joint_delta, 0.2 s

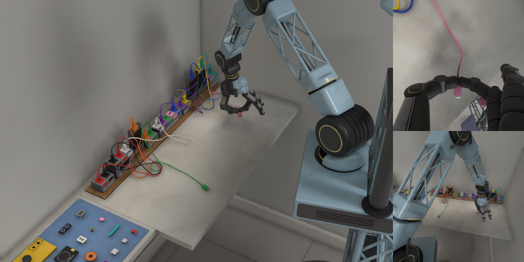R joints 36 46 -10 104 -4 36 120, 484 -468 901, -18 -6 -98, -93 -33 19, 0, tips 0 -12 159, 30 101 174, 0 7 161, -30 94 177. Torso joints 590. Base. Camera 122 1434 2290, 22 -76 -61, -96 -27 -2

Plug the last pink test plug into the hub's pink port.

R455442489574467367524501t500511493i500500500m500482488r500501500 B500500500
